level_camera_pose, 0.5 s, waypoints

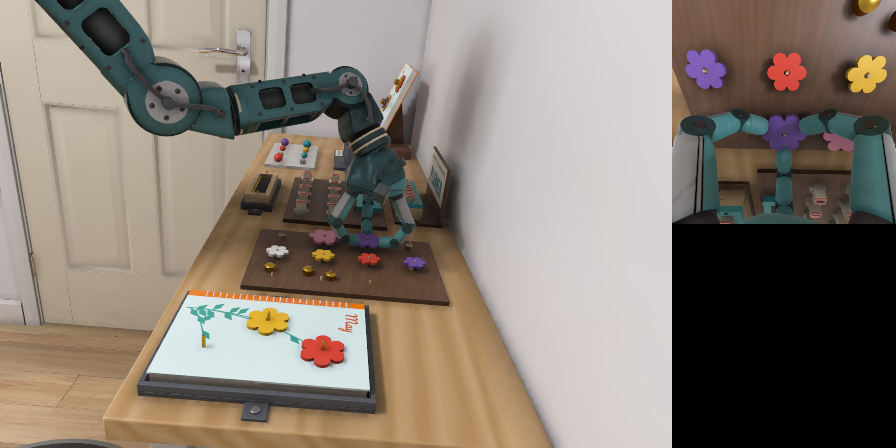R 83 356 755, 0 100 0, -87 0 49, 39, tips 0 -28 136, 24 14 136, -24 14 137. Camera 371, 3 40 92, 100 -9 0
R521589439500600500413500549039t500500500i500500500m500500500

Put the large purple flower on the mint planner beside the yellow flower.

R519584437499600500414499550025t500506498i493496497m508496496
